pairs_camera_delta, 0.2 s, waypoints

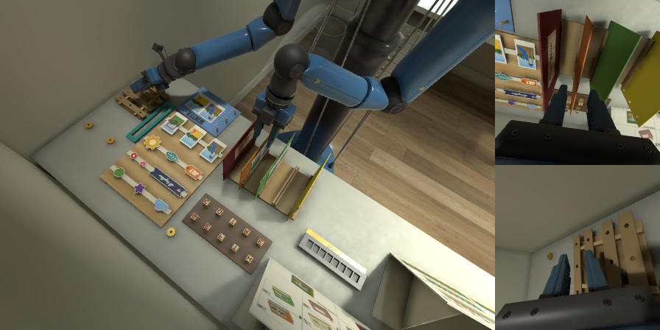R -393 -278 918, -88 26 40, 31 -32 90, 27. L 46 -77 713, -22 64 74, 83 51 -20, 34. Base. Camera 788, 8 -45 -89

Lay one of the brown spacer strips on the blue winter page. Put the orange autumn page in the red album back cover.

R: position x=-13 y=+16 z=-13 rotation rx=+5.1 ry=+11.8 rz=-5.1 | L: position x=-1 y=+0 z=+0 rotation rx=+0.1 ry=+0.0 rz=-0.1 | base forward=+0 left=+0 turn_left=+0.0
